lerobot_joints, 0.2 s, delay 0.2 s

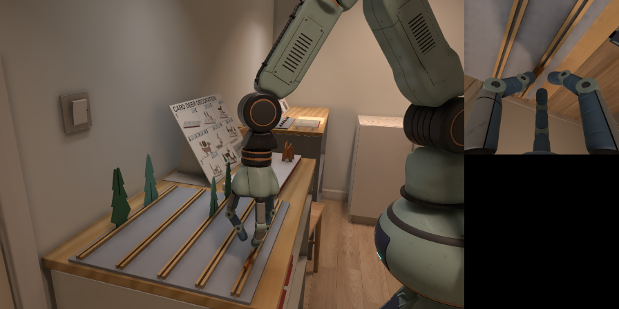R joints -30 22 120 5 29 -153, 343 241 71, -1 11 -99, -100 2 1, 21, tips 0 -18 147, 16 9 147, -16 10 147. Torso joints 285. Base. Camera 205 824 422, 29 -91 -29, -95 -30 0
{"j1.pos": -30.5, "j2.pos": 21.8, "j3.pos": 120.1, "j4.pos": 4.6, "j5.pos": 28.9, "j6.pos": -152.6, "grip.pos": 15, "thumb_x.pos": 0.0, "thumb_y.pos": -18.3, "thumb_z.pos": 146.9, "index_x.pos": 16.0, "index_y.pos": 9.4, "index_z.pos": 146.6, "middle_x.pos": -15.8, "middle_y.pos": 9.6, "middle_z.pos": 147.0, "t1.pos": 285.4, "forward.pos": 0.0, "left.pos": 0.0, "turn_left.pos": 0.0}

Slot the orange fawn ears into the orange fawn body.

{"j1.pos": -30.8, "j2.pos": 22.4, "j3.pos": 120.1, "j4.pos": 5.0, "j5.pos": 27.9, "j6.pos": -152.8, "grip.pos": 15, "thumb_x.pos": 0.0, "thumb_y.pos": -18.2, "thumb_z.pos": 146.9, "index_x.pos": 16.1, "index_y.pos": 9.4, "index_z.pos": 146.6, "middle_x.pos": -15.8, "middle_y.pos": 9.5, "middle_z.pos": 147.1, "t1.pos": 285.4, "forward.pos": -0.1, "left.pos": 0.0, "turn_left.pos": 0.0}
